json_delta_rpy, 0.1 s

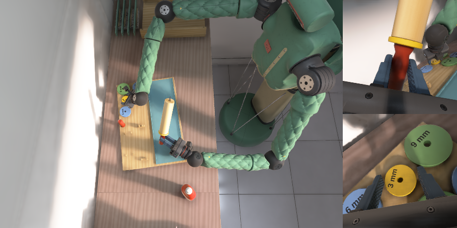R 983 -212 28, 45 -50 -74, -75 -67 0, 60. L 853 167 199, 57 -80 20, -56 -56 -61, 27. Base. Camera 875 544 1607, -8 -33 -94, -93 37 -5

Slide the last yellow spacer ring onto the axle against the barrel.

{"right": {"rotation": {"roll": -0.1, "pitch": 0.1, "yaw": -0.1}, "grip": 0.18}, "left": {"grip": 0.00}}
